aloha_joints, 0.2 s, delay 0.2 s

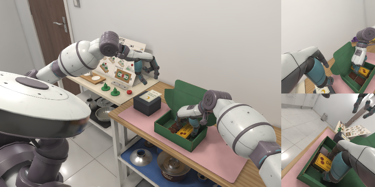R joints 123 40 -86 96 105 -58 -42, 771 -31 53, 13 0 -99, -1 100 0, 30, tips 21 23 153, 22 91 155, 9 55 79. L joints 112 58 -51 116 74 -69 37, 751 182 265, 16 -25 -95, -91 34 -25, 22, tips 21 -28 153, 22 -87 155, 9 -54 92. Torso joints 277. Base. Camera 54 -395 750, 62 57 -53, 67 -74 -1
[1.959, 1.012, -0.891, 2.023, 1.290, -1.212, 0.641, 0.19, 0.021, -0.028, 0.153, 0.022, -0.087, 0.155, 0.009, -0.054, 0.092, 2.143, 0.702, -1.503, 1.681, 1.832, -1.012, -0.730, 0.25, 0.021, 0.023, 0.153, 0.022, 0.091, 0.155, 0.009, 0.055, 0.079, 0.277, 0.000, 0.000, 0.000]

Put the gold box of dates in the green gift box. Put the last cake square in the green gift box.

[2.043, 0.799, -0.988, 2.018, 0.936, -1.350, 0.987, 0.16, 0.021, -0.030, 0.153, 0.023, -0.085, 0.155, 0.009, -0.054, 0.093, 2.156, 0.704, -1.499, 1.685, 1.834, -1.020, -0.714, 0.30, 0.021, 0.018, 0.153, 0.021, 0.097, 0.155, 0.009, 0.055, 0.080, 0.276, 0.000, 0.000, 0.000]
